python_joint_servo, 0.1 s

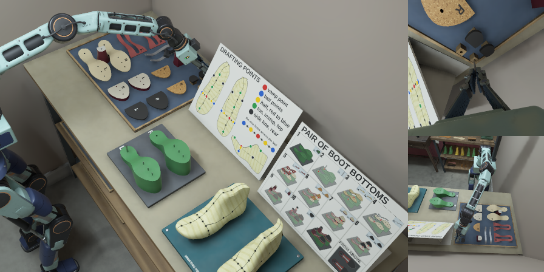R joints -3 76 -42 40 37 38 10, 852 -203 85, 51 -29 -81, 51 86 1, 4. Torso joints 412. Base. Camera 8 -1260 1323, 39 50 -77, 79 -61 1
arm.servo_j([-0.052, 1.335, -0.740, 0.694, 0.646, 0.667, 0.182])
arm.gripper.move(0.004)
torso.move(0.412)
base.move(0.000, 0.000, 0.000)

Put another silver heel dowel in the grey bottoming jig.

arm.servo_j([-0.075, 1.203, -0.677, 0.880, 0.649, 0.620, 0.027])
arm.gripper.move(0.000)
